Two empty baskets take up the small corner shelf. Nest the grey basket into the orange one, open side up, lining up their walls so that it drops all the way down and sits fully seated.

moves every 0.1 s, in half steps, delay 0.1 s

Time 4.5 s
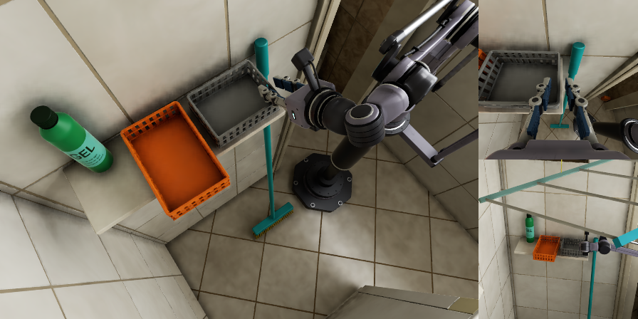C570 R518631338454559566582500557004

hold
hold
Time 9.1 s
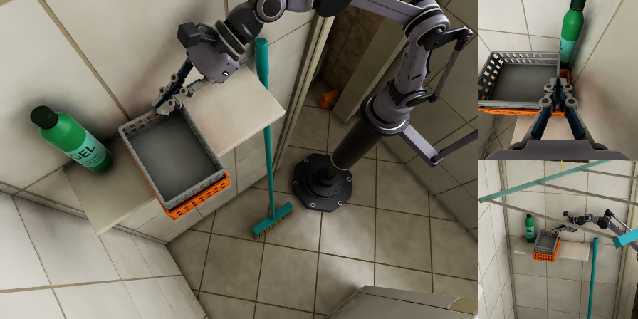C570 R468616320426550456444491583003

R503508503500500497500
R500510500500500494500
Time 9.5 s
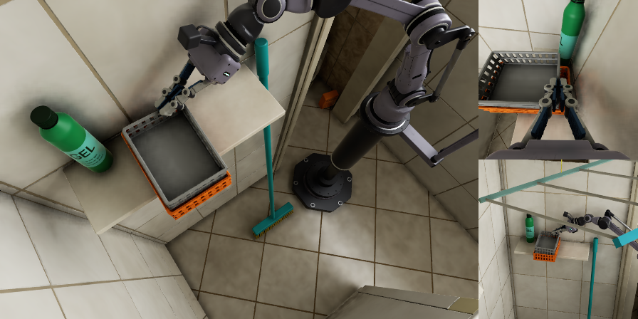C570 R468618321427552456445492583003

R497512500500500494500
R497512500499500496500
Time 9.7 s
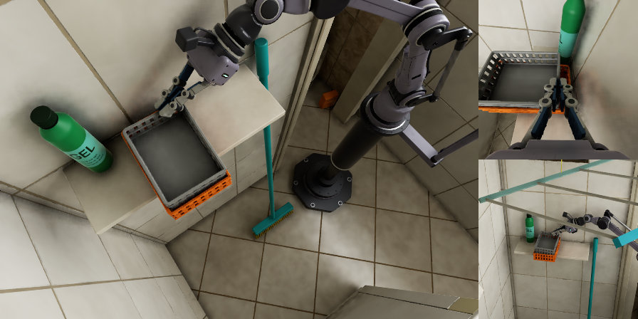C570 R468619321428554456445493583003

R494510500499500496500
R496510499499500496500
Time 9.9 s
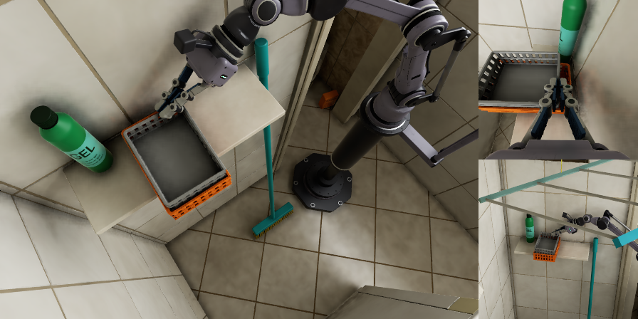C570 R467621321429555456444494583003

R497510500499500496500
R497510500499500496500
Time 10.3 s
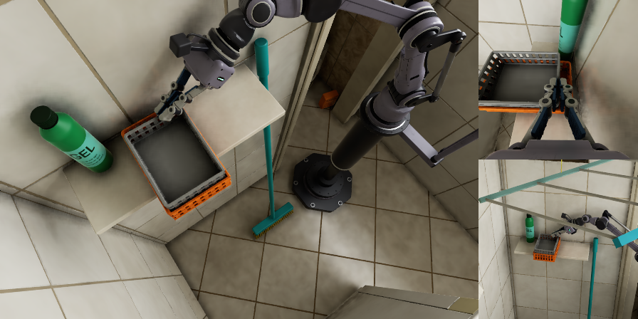C570 R466623321431557456444496583003

R497510500499502496500
R497512500497500497500
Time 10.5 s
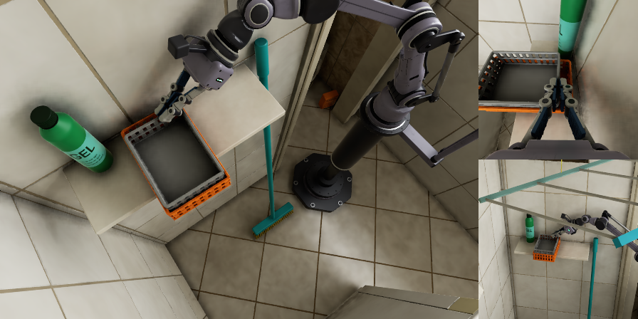C570 R466624321431558456445498583003

R499512501497500497500
R499510501497500497500
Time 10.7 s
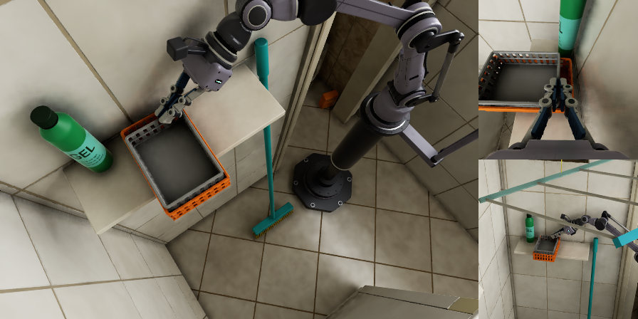C570 R466626321432558455445499583003

R499510501497500497500
R496510501497500497500
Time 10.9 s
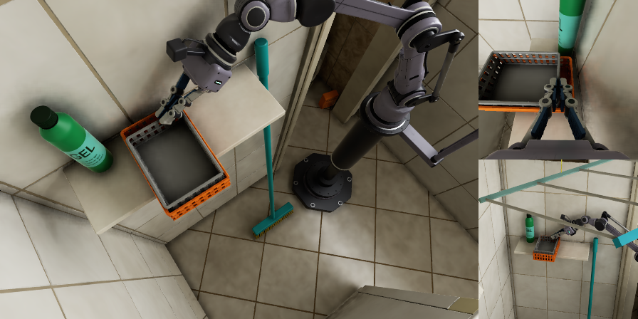C570 R466627321432558455445500583003

R499510501
R500512500499500499500
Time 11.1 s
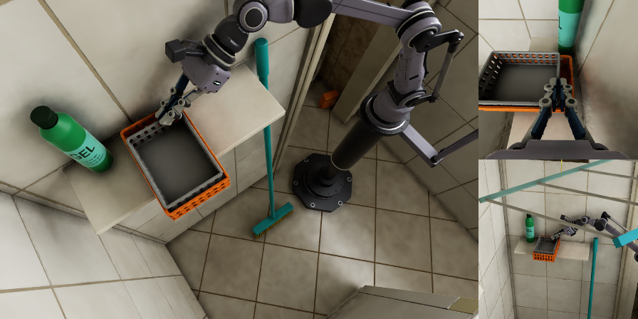C570 R465628321433559455445501583003

R500512500
R500508500499500499500
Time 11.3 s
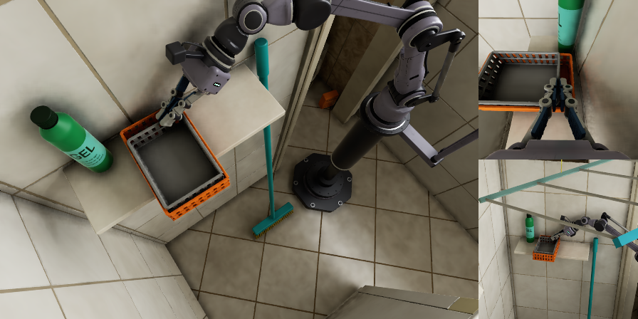C570 R465629321433559455445501583003

hold
hold
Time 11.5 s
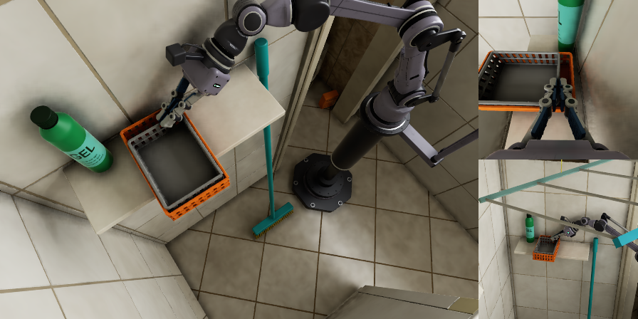C570 R465630321433559454445502583003

hold
R500500500500500500510
R500500500500500500507
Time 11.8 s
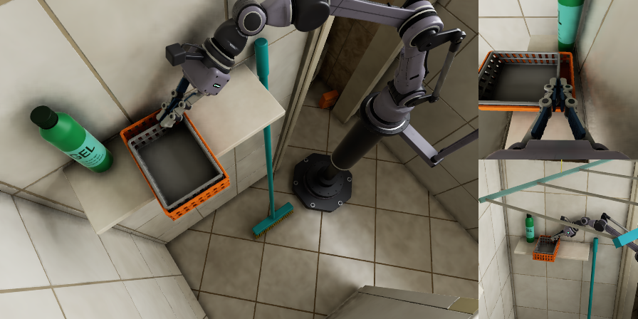C570 R465630321433559454445502583004

hold
hold
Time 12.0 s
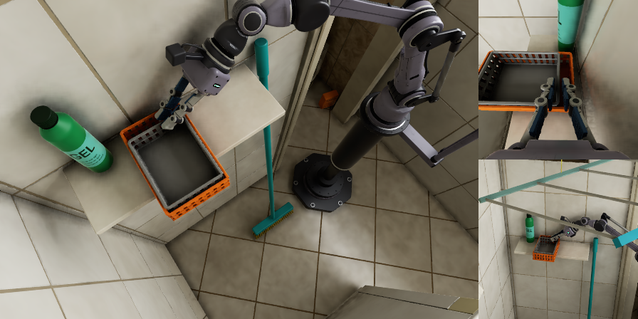C570 R465630321433559454445502583013

R501494501500500500503
R506480503
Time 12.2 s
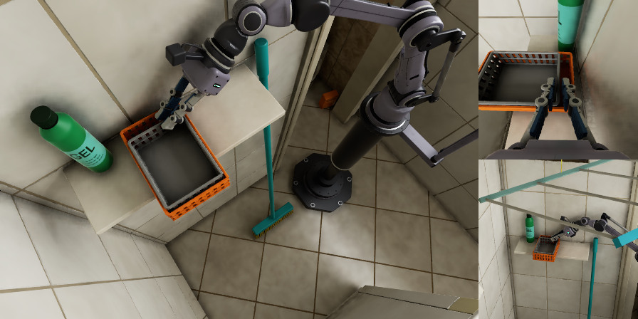C570 R466629321433559454445502583014

R516466504500500500514
R531456509
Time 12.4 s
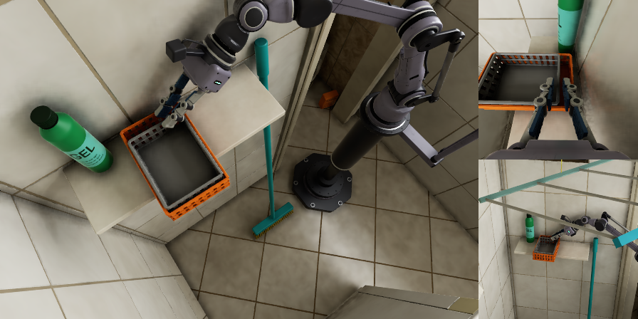C570 R467626321433559454445502583026

R549454507500500500529
R568458500
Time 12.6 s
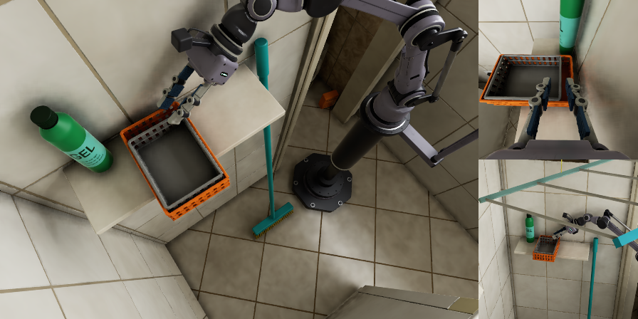C570 R472621323433559455445502583039

R572468493500500500521
R565480489
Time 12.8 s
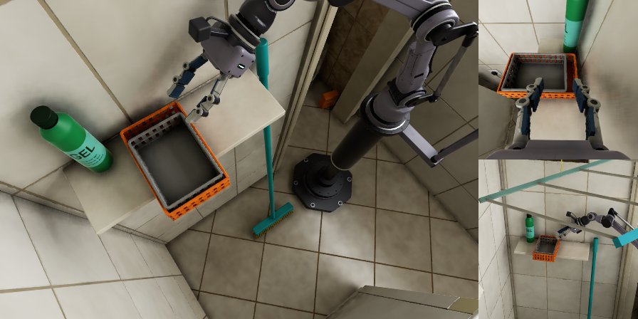C570 R480617322433559455445502583060

R550490490
R525496494
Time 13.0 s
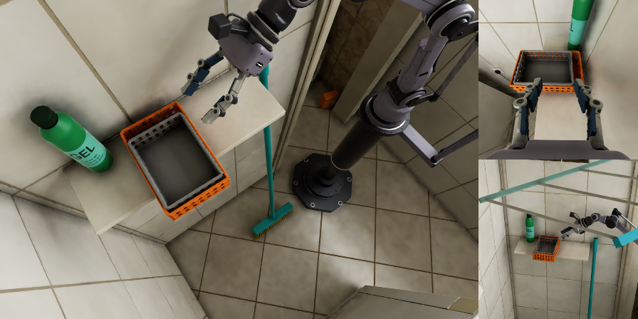C570 R486615321433559455445502583060

R510498499
R504498499
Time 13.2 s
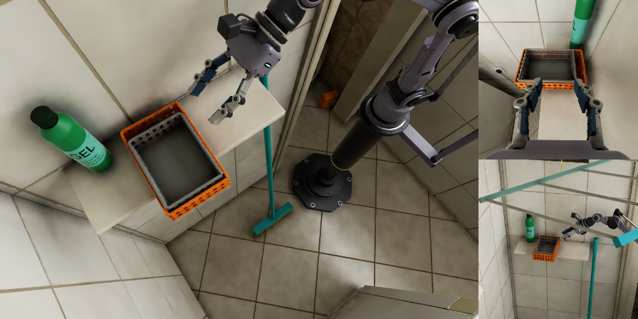C570 R487615321433559455445502583060

hold
hold
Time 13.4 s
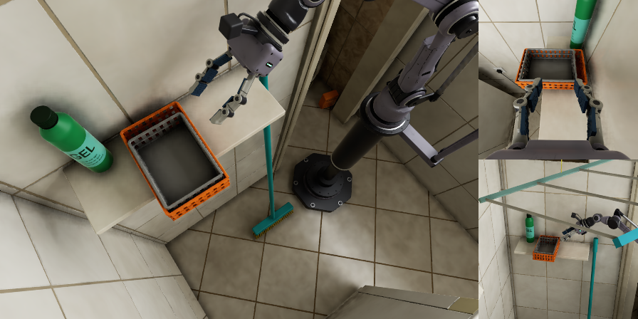C570 R487615320433559455445502583060

hold
hold
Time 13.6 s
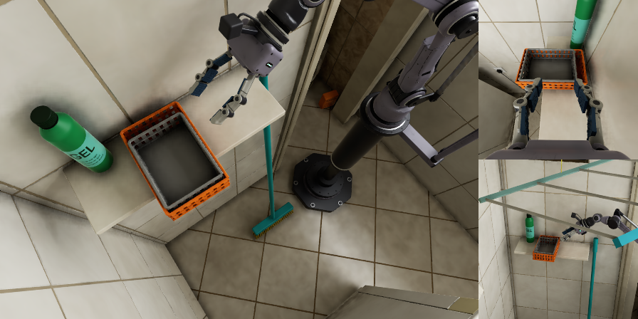C570 R487615320433559455445502583060

hold
hold
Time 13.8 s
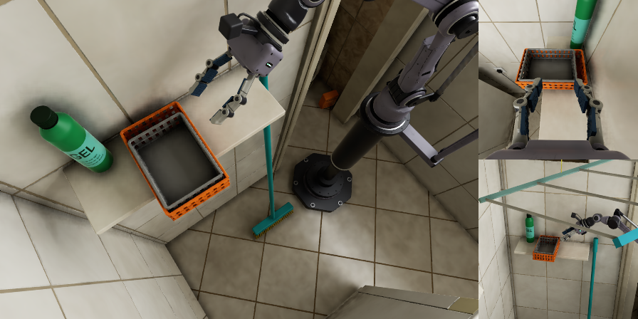C570 R487615320433559454445502583060

hold
hold
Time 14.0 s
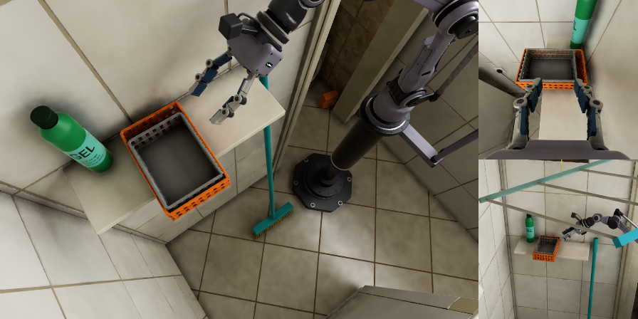C570 R487615320433559454445502583060

done
